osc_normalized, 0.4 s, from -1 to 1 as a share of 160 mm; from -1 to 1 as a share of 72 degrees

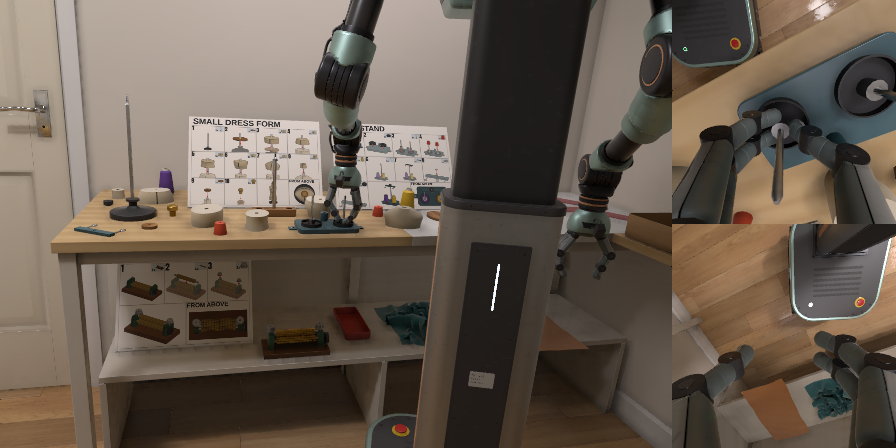R 111 -246 767, 0 0 -100, 0 100 0, 59, tips 0 -39 145, 12 38 146, -12 38 146. L 300 328 794, 0 0 -100, 14 99 0, 7, tips 0 12 145, 12 -11 146, -12 -12 147. Base. Camera -1035 200 1151, 96 10 -27, 12 -99 6

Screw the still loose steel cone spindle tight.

[0.000, 0.000, 0.000, 0.000, 0.000, 0.000, 0.05, 0.000, 0.000, 0.000, 0.000, 0.000, 0.000, 0.000, 0.000, 0.000, 0.011, -0.003, 0.000, -0.002, 0.000, -0.659, 1.00, 0.000, 0.000, 0.000, 0.000, 0.000, 0.000, 0.000, 0.000, 0.000, 0.000, 0.000, 0.000]
